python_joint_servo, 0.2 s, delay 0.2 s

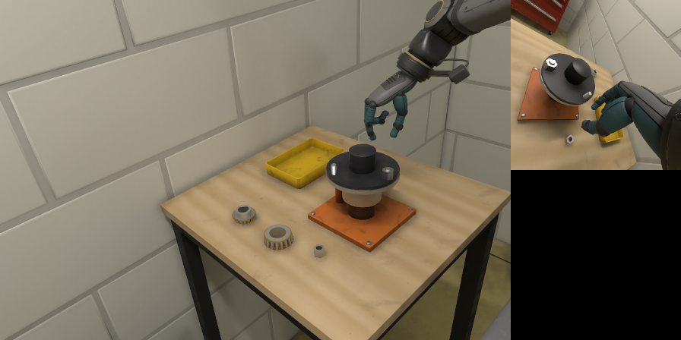R joints 4 11 -19 104 45 62 -95, 466 -49 135, 1 0 -100, 62 78 0, 14, tips 13 20 104, 13 58 106, 6 36 63. Torso joints 449. Base. Camera 67 561 504, 69 -52 -51, -65 -75 -12
arm.servo_j([0.077, 0.189, -0.335, 1.823, 0.792, 1.088, -1.665])
arm.gripper.move(0.014)
arm.move_thumb(0.013, 0.020, 0.104)
arm.move_index(0.013, 0.058, 0.106)
arm.move_middle(0.006, 0.036, 0.063)
torso.move(0.449)
base.move(0.000, 0.000, 0.000)

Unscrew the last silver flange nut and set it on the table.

arm.servo_j([-0.041, -0.273, -0.174, 2.150, 0.521, 0.833, -1.023])
arm.move_thumb(0.012, 0.020, 0.104)
arm.move_middle(0.006, 0.036, 0.062)
